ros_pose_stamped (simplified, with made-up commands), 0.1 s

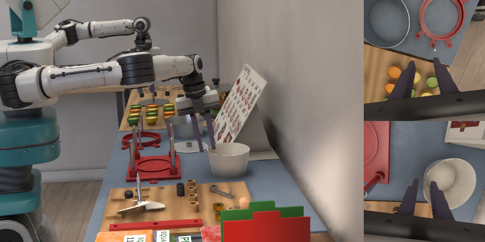R 574 -136 93, 17 -3 -99, 96 -22 17, 26. L 491 409 178, 0 0 -100, -98 -21 0, 40. Base. Camera 150 -1562 571, 23 94 -26, 97 -25 -4
right_pose: {position: {x: 0.5744, y: -0.1358, z: 0.0925}, orientation: {x: 0.778, y: 0.623, z: 0.054, w: 0.065}}
right_gripper: {position: 0.0260}
left_pose: {position: {x: 0.4905, y: 0.4088, z: 0.1783}, orientation: {x: -0.779, y: 0.627, z: 0.000, w: 0.001}}
left_gripper: {position: 0.0402}
base: {forward: 0.0000, left: 0.0000, turn_left: 0.000}

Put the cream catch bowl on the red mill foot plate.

right_pose: {position: {x: 0.5776, y: -0.1361, z: 0.0755}, orientation: {x: 0.777, y: 0.623, z: 0.052, w: 0.068}}
left_pose: {position: {x: 0.4904, y: 0.4086, z: 0.1784}, orientation: {x: -0.779, y: 0.627, z: 0.000, w: 0.001}}
base: {forward: -0.0001, left: -0.0001, turn_left: 0.000}
